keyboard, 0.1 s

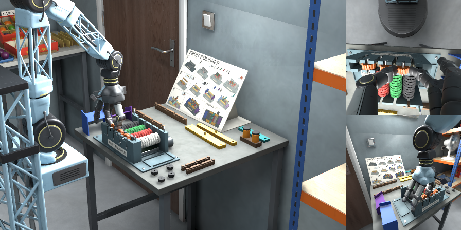R -248 989 2176, 2 100 -5, -59 5 80, 25, tips 0 -26 176, 30 95 176, 0 22 178, -30 108 170. Base. Camera 1104, 0 40 92, 100 0 0

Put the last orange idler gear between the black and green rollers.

> f1 x15
